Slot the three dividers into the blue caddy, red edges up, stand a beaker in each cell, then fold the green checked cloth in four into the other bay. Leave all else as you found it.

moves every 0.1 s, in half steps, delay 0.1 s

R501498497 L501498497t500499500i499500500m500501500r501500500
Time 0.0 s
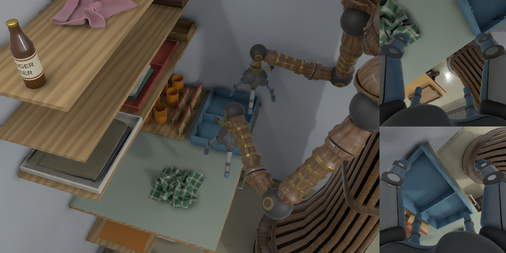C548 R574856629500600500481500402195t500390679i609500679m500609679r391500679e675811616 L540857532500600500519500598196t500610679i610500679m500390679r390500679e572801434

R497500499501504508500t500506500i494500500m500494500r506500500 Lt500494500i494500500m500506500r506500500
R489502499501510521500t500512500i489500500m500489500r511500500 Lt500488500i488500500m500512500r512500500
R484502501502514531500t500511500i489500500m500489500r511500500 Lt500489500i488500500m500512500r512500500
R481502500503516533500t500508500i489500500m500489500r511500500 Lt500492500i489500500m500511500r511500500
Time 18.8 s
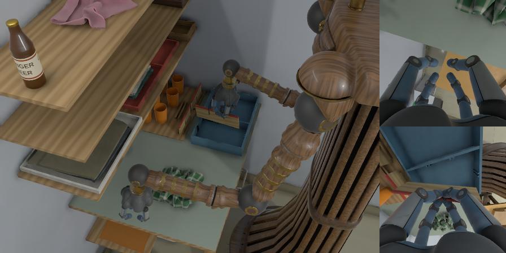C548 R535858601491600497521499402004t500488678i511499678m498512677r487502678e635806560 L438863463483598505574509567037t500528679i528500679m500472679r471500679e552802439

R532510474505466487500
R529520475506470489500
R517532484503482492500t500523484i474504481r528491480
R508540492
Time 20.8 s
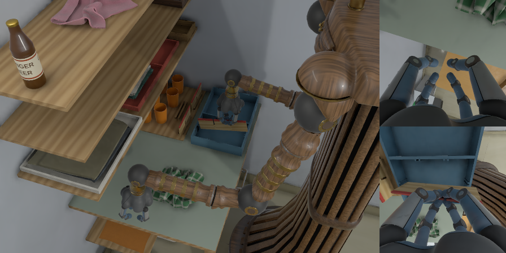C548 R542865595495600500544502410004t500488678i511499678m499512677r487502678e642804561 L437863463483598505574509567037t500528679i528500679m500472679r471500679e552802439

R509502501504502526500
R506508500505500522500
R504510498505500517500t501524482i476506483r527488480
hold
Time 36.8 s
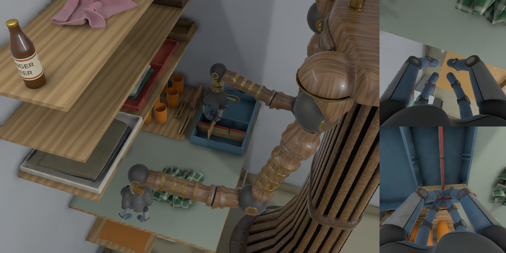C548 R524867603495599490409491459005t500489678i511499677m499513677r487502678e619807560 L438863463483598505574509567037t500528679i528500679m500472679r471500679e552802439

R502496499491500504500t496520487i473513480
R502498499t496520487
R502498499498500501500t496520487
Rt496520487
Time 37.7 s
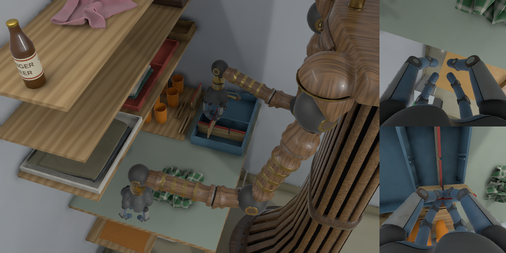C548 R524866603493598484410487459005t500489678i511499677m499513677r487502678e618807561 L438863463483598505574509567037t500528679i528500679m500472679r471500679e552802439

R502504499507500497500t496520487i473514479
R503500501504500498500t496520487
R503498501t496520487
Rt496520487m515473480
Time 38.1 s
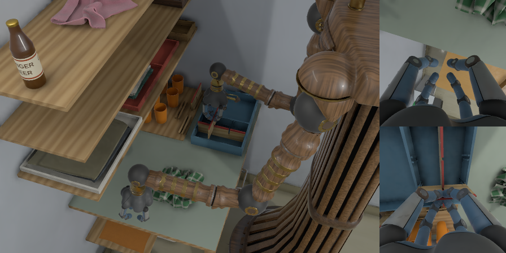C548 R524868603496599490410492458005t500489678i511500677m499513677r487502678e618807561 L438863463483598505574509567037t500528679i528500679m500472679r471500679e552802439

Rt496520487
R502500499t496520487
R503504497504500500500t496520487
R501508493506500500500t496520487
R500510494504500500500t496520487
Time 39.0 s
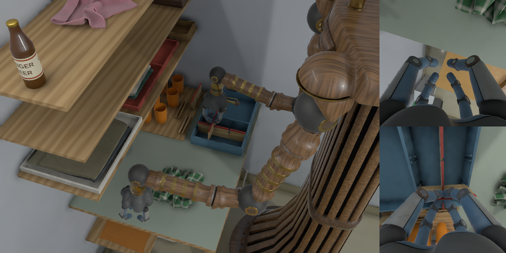C548 R524871602496600494410494457005t500489678i511500677m499513677r487502678e620807560 L438863463483598505574509567037t500528679i528500679m500472679r471500679e552802439

R502508499t495520487
R502506499t495520487
Rt495520487
Rt495520487
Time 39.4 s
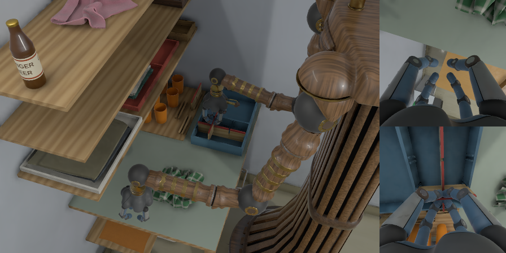C548 R524873602496600494410494457005t500489678i511500677m499513677r487502678e620807560 L438863463483598505574509567037t500528679i528500679m500472679r471500679e552802439

Rt495520487
Rt497516491i478508485m508477485r525490483
R503506501499500498500t499505497i493504496m504492496r508496496
R501512502t500499500i501500500m500501500r499500500
R501512502
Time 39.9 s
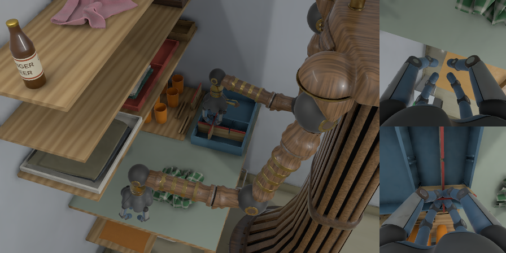C548 R524874602497600494410495457006t500488679i512499678m498514678r486503679e620807560 L438863463483598505574509567037t500528679i528500679m500472679r471500679e552802439

R502506499t500499499i502501499m501502499r499499499
R502496499t500498499i502501499m501502499r499499499
R502484499t500494500i506501500m501505500r495498500
R502458504t500486500i513501501m502513501r488497500
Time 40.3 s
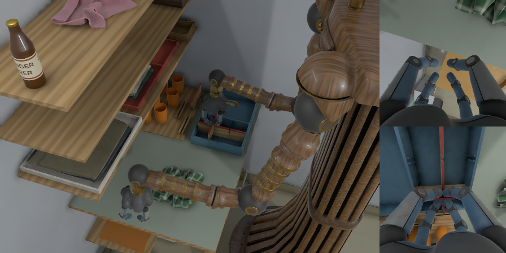C548 R524875602497600493410495457012t500485678i515499677m498517677r484503678e619807560 L438863463483598505574509567037t500528679i528500679m500472679r471500679e552802439

R503436512t500488500m502511501
R501442545502500506500t500494500i507500501m501506501r493499500
R500460578506500508500m500500501r498500501
R502474599506500510500
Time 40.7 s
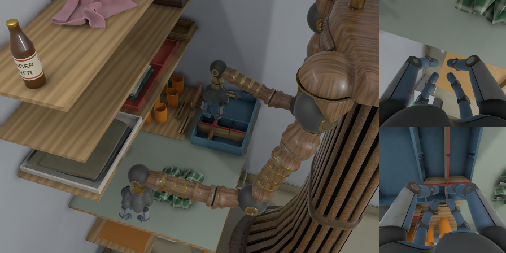C548 R523864609494600495410493457035t500473678i526500678m500527678r473500678e618807561 L438863463483598506574509567037t500528679i528500679m500472679r471500679e552802439

R501482606507498512500m500499500
R501486606509500511500
R501486606512500512500
R502488605512500512500
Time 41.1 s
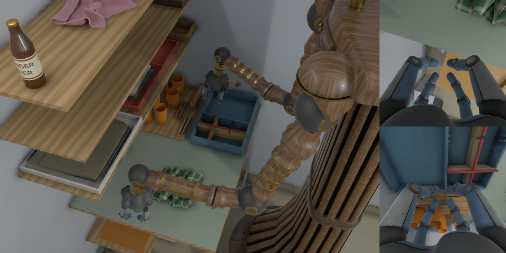C548 R523860633486599500411487456033t500473679i526500679m500526679r473501679e612807565 L438863463483598505574509567037t500528679i528500679m500472679r471500679e552802439

R500486604510500513500
R482488598509500511500
R461492590508500510500
R435500568
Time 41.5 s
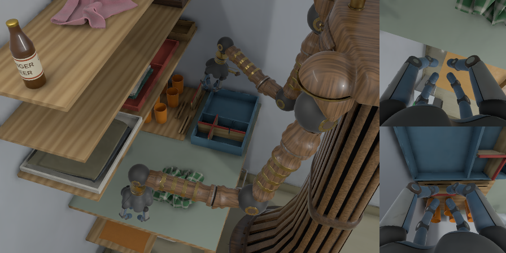C548 R520857655477597506413482455033t500473679i526500679m500526679r473500679e604806571 L438863463483598505574509567037t500528679i528500679m500472679r471500679e552802439

R419514544503502497500
R432546524499500487500
R457574511497500482500
R474568506498500484500
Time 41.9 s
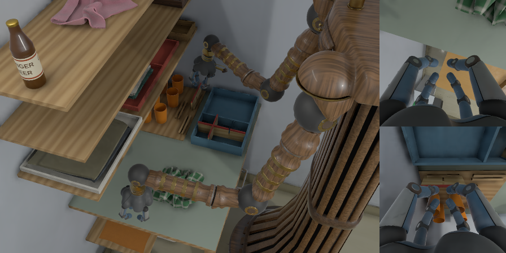C548 R505865665482598505412486455033t500474679i526500678m500526679r473501679e587801581 L438863463483598505574509567037t500528679i528500679m500472679r471500679e552802439

R482546503499500487500
R491522499500500494500
hold
hold
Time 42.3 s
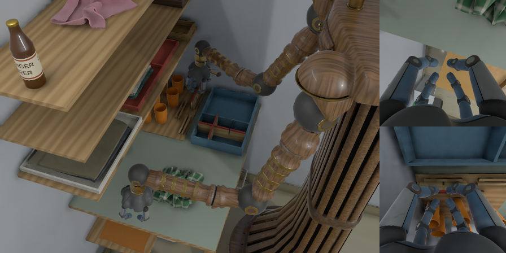C548 R502874666490599503411492455033t500474679i526500678m500526679r473501679e579797586 L438863463483598505574509567037t500528679i528500679m500472679r471500679e552802439

hold
hold
hold
R499498498
R499498498
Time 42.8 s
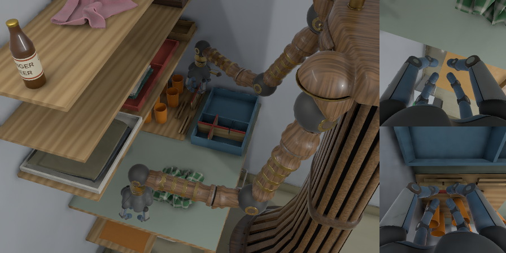C548 R502874666490599503411492455033t500474679i526500678m500526679r473501679e579797586 L438863463483598505574509567037t500528679i528500679m500472679r471500679e552802439

hold
hold
R501512497500502500500t500504500i496500500m500495500r505499500
R499526498
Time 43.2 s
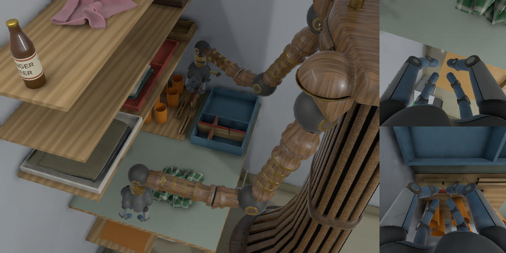C548 R501874666490599503411492455033t500474679i526500678m500526679r473501679e579797586 L438863463483598505574509567037t500528679i528500679m500472679r471500679e552802439

R499528498t500504500i496500500m500495500r506500499
R502522499502500499500t500504500i495500500m500495500r506500499
R506512498t500504500m500495500r505500500
R507502495500500500500t500504500i495500500m500495500r504500500
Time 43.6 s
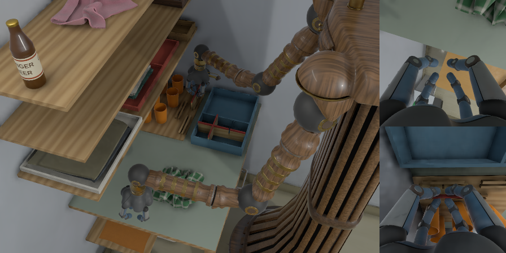C548 R501880666490599504411493456023t500479679i522500679m500521679r480500679e578797587 L438863463483598505574509567037t500528679i528500679m500472679r471500679e552802439

R508498494t500504500i495500500m500494500r505500500
R509498496t500504500i495500500m500494500r505500500
Rt500505500i495500500m500494500r505500500
Rt500504498i493501496m501493496r507500496
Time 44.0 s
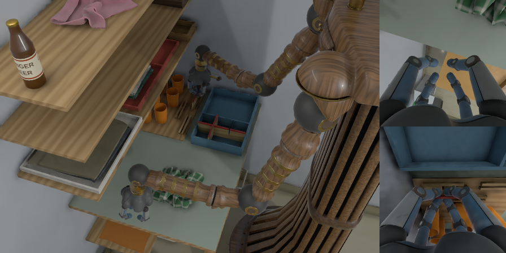C548 R503881665490599503411493456012t500483679i517499680m499515680r484500680e580797586 L438863463483598505574509567037t500528679i528500679m500472679r471500679e552802439

Rt500511492i482501488m501481487r518499488
R502494499t500519487i472501480m502471478r528498479
R502472499t500519487i473503480m502471478r528498479
R505446496502500504500i476505483r527497481
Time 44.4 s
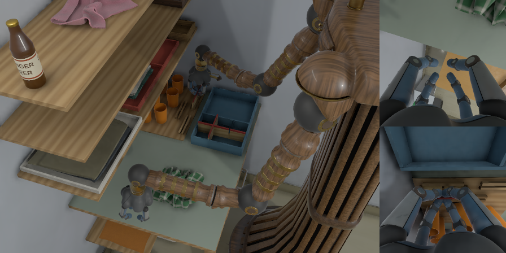C548 R503880665490599503411493456006t500486677i512497676m499512678r488501677e580797586 L438863463483598505574509567037t500528679i528500679m500472679r471500679e552802439

R515420494505500513500m502472480
R528406490506500519500
R551420481505500517500i477506484r526496481
R571444473504500514500
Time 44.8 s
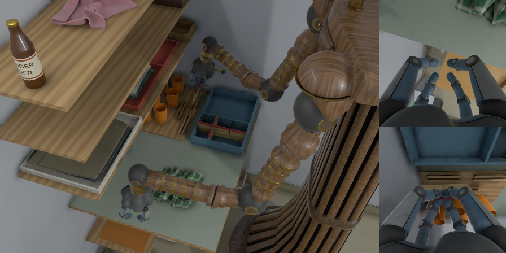C548 R506862664480598508412486456006t500486677i511497676m499512677r488502677e587801581 L438863463483598505574509567037t500528679i528500679m500472679r471500679e552802439

R583472459
R584490446497500499500i477507484r526495481
R566500423497500493500
R544500404495498489500
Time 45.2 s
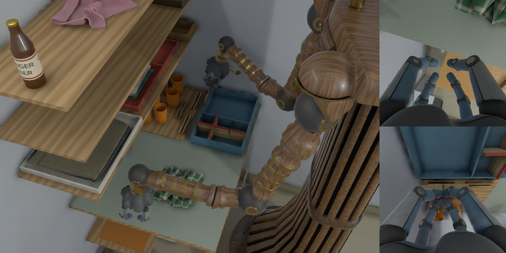C548 R523856654477597509412483456006t500486677i511497676m499512677r488502677e604806571 L438863463483598505574509567037t500528679i528500679m500472679r471500679e552802439

R536500394495498487500i477508484r526494481
R536500394493500488500
R536502394493500488500i477509485
R536502394495500487500
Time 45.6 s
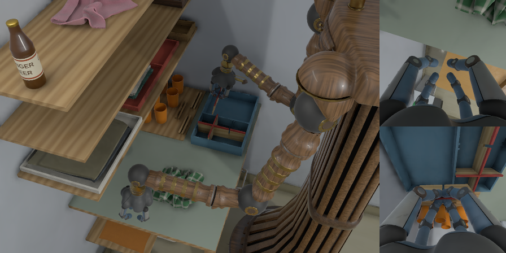C548 R531856631486599506411490456006t500486677i511497676m499512677r488501677e618807562 L438863463483598505574509567037t500528679i528500679m500472679r471500679e552802439

R536500394495500487500i477510485r527493481
R536500394493500488500
R537502396493498488500
R535504401495498487500
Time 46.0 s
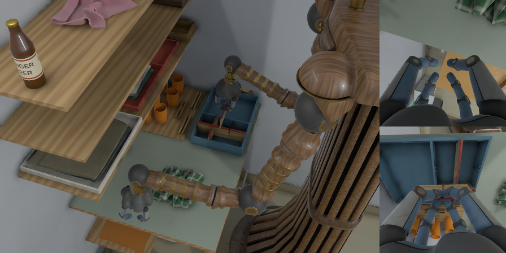C548 R538856611493600503410495456006t500486677i512497676m499512678r488501677e631806556 L438863463483598505574509567037t500528679i528500679m500472679r471500679e552802439

R525514429496500491500t499518488i477511484m503472479r527492480
R514524462496500495500
R506520484
hold
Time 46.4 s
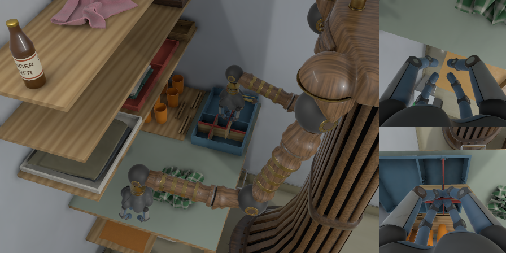C548 R544860595500600501410500456006t500486677i512497676m499512677r488501677e638805553 L438863463483598506574509567037t500528679i528500679m500472679r471500679e551802439

Rt499518488i477512484r527491480
hold
hold
hold
Rt499518488i478513484r527490480
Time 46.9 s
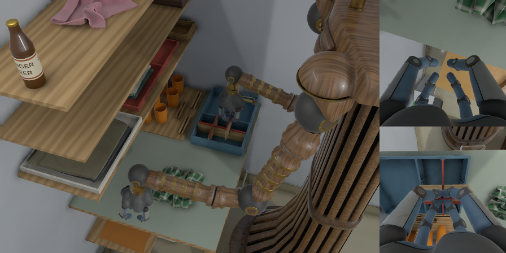C548 R544860594500600500410500456006t500486677i512498676m499512678r488501677e638805553 L438863463483598505574509567037t500528679i528500679m500472679r471500679e552802439

R504500500
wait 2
Rt499518488i478514484m504472479r527489480
hold
R500500500
R501506502503500503500
